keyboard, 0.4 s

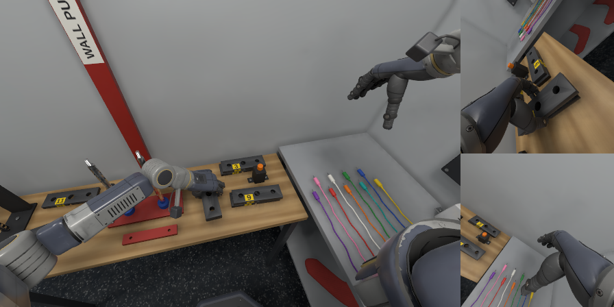R 326 270 386, 0 100 0, -22 0 98, 96, tips 15 -12 123, 21 106 124, 4 106 125, -13 107 122, -28 104 102. L -77 617 362, -1 98 22, -97 4 -22, 48, tips 17 -16 125, 23 -79 125, 6 -79 125, -10 -40 60, -21 -40 55. Base. Head -12 48. Camera 1416, 0 74 67, 100 0 0

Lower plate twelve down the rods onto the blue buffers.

L> a10 r74 s2 q11 x15 thumb -1 1 0 ring 0 -1 -3 little 0 -1 -1
